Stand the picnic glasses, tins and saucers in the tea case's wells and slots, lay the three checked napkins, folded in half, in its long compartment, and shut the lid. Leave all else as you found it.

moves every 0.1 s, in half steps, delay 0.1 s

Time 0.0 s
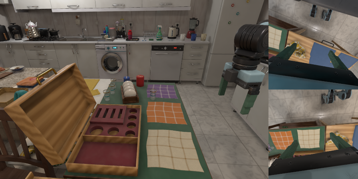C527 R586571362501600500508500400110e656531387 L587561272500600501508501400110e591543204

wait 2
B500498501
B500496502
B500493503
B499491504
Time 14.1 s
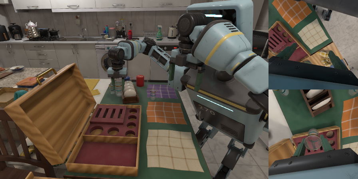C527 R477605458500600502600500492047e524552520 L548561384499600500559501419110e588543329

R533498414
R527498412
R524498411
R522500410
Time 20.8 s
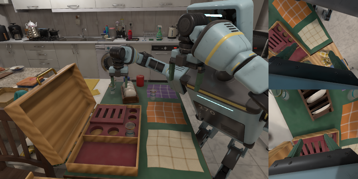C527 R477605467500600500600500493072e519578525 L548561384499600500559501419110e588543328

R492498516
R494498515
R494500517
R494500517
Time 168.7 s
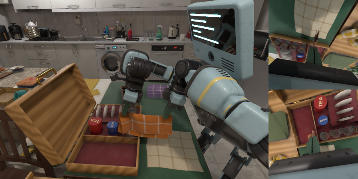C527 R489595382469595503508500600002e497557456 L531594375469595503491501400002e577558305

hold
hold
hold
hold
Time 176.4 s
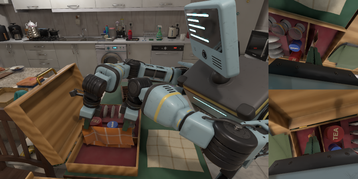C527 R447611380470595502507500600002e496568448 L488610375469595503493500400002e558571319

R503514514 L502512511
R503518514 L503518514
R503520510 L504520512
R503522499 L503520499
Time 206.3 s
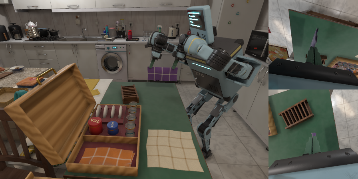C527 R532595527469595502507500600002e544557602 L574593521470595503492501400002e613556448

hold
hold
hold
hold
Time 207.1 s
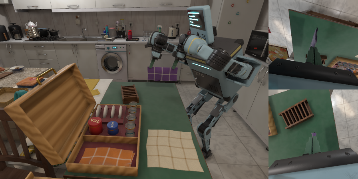C527 R532595527469595502507500600002e544557602 L574593521470595503492501400002e613556448

R500480500 L500480500
R502474501 L500474500
R502476501 L500476500
R500484500 L500486500
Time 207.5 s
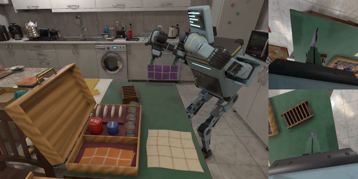C527 R532591527469595502507500600002e545556601 L574589521470595503492501400002e614555448

hold
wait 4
B501501500
B503503500
B507506500
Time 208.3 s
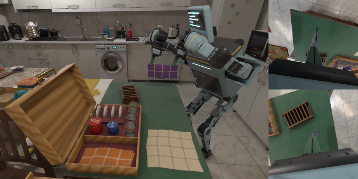C527 R532589527469595502507500600002e545555601 L574588521470595503492501400002e614554448

B510510500
L499500497 B514513500
B517516500
B520519500
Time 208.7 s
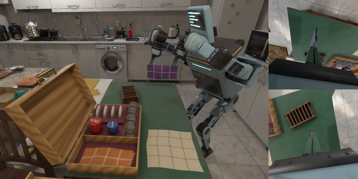C527 R531589522469595502507500600002e543555595 L572588516470595503492501400002e612554443

B523522499
B526525499
B529528499
B531530500
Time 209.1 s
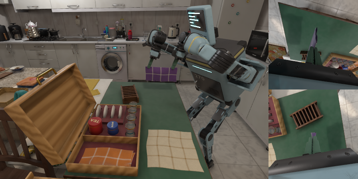C527 R527589512469595502507500600002e539555583 L568588505470595503492501400002e608554430

B533532500
B535533500
B536534499
B538536499
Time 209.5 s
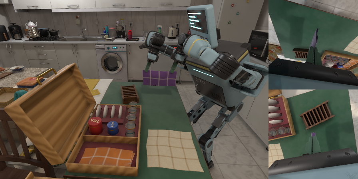C527 R521589493469595502507500600002e533555564 L562588487470595503492501400002e602554412

B539538499
B541539500
B541540500
B542540499
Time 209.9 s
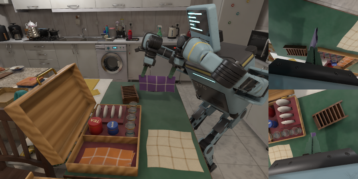C527 R513589469469595502507500600002e526555542 L554588462470595503492501400002e594554390

B541539499
B541539499
B540539500
B540538500
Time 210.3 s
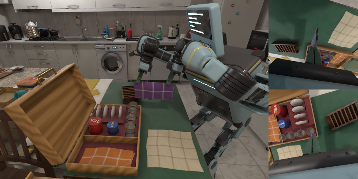C527 R506590448469595502508500600002e518555519 L547588442470595503492501400002e586554366

B538536500
B537535499
B535534499
B533532499
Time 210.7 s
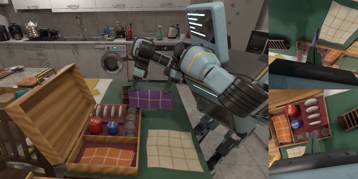C527 R498590426469595503508500600002e511555497 L539588420470595503492501400002e578554344

B531530500
B529527500
B526525500
B523522499
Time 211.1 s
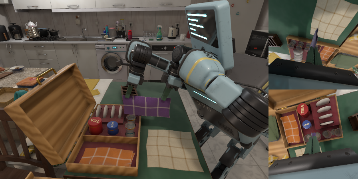C527 R492590408469595503508500600002e505555480 L533588401470595503491501400002e572554327

B520519499
B517516500
B514513500
B510510500
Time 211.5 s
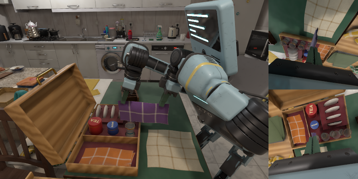C527 R487590395469595503508500600002e501555468 L529588388470595503491501400002e568554315

B506506500
B503503500
hold
hold
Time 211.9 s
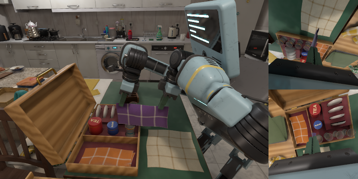C527 R486590390469595503508500600002e500555464 L527588384470595503491501400002e567554311

hold
hold
hold
hold
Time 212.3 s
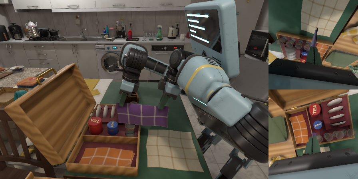C527 R486589391469595503508500600002e500555464 L527588384470595503491501400002e567554311

hold
hold
hold
R494500498 L494500498
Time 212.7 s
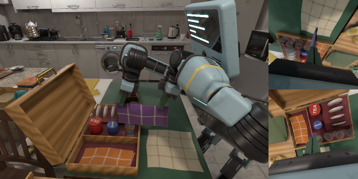C527 R486590391469595503508500600002e500555464 L527588384470595503491501400002e567554311

R488500493 L489502496
R476502489 L478504491
R467504485 L466504487
R460506481 L459504484500498500500
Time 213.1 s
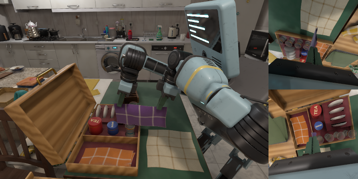C527 R484589390469595503508500600002e499556463 L526588383470595503491501400002e567555311

R455506478500498500500 L453504484
R451504477 L449504483
R450504479 L448506484
R451508483 L449508487
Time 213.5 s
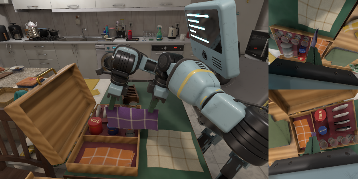C527 R474591385469595502507500600002e499557458 L515589379470595503492501400002e565557312

R449510487e500504483 L450510490
R448512491e500502483 L451512494
R448512495 L450514496
R449516498 L449516500
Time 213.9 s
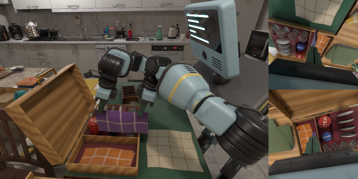C527 R463593382469595502507500600002e498558453 L504591377470595503492501400002e563560315

R451518500 L451518500
R452524501 L454524502
R459532501 L461532502
R470542501 L471540502
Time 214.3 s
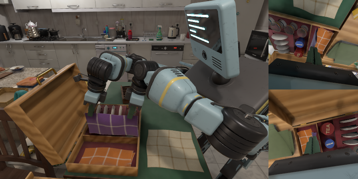C527 R452596382469595502507500600002e497562450 L493595377470595503492501400002e559562320

R480546503 L482546502
R490546503 L492546503
R497538503 L498538506
R499528502 L501526503
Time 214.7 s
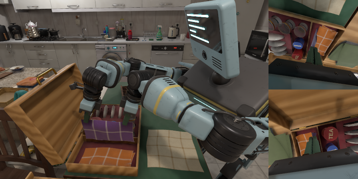C527 R447606382469595502507500600002e496567450 L489605378470595503492501400002e557568321

R499516502 L502516501
R502508501 L500508500
hold
R500500500
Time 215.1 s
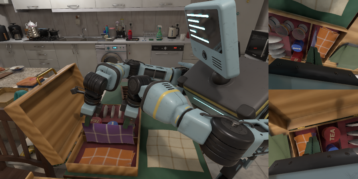C527 R447610382469595502507500600002e495569451 L489609378470595503492501400002e557570321

hold
hold
hold
hold
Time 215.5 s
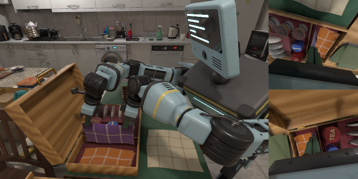C527 R447610382469595502507500600002e495569451 L489609378470595503492501400002e557570321

hold
L501500503
hold
L500500500
hold
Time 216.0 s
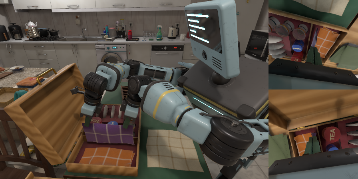C527 R447610382469595502507500600002e495569451 L489609378470595503492500400002e557570321

hold
R500502500 L500502500
R500506500e500498500 L500506500
R501512498e501498503 L501512498
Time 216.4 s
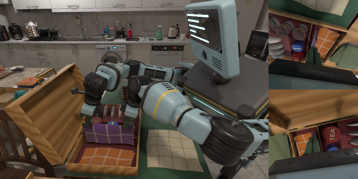C527 R447610382469595502507500600002e495569451 L489609378470595503492501400002e557570321

R499516497 L501518498
R498522495 L500522496
R499524491 L499524491
R501522487 L501522487
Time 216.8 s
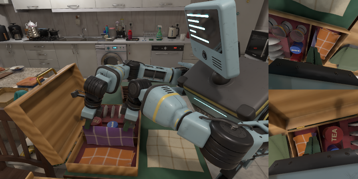C527 R447615382469595502507500600002e495570451 L489613377469595503492500400002e557572320

R499520485 L499520485
R498518482 L498518482
R499518480 L499516480
R500516478 L499516480
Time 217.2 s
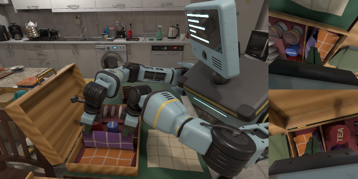C527 R447619378469595502507500600002e495572448 L488617374470595503492500400002e557574317

R499516480 L500516478
R499516480 L499516480
R497516480 L499516480
R497516480 L499516480
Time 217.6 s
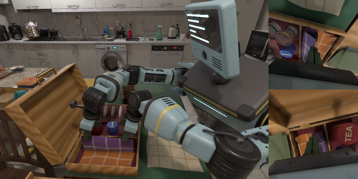C527 R446622374469595502507500600002e495574443 L488621370470595503492500400002e558576314

R499516480 L499516480
R499516480 L499516480
R499516480 L497516480
R499518480 L497516480
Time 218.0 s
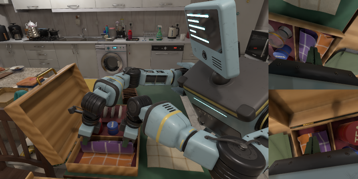C527 R446626369469595502507500600002e496576438 L488624365470595503492500400002e560578311

R499518480 L498518482
R498518482 L500518483
R500518483 L501518481
R498518482 L499518480
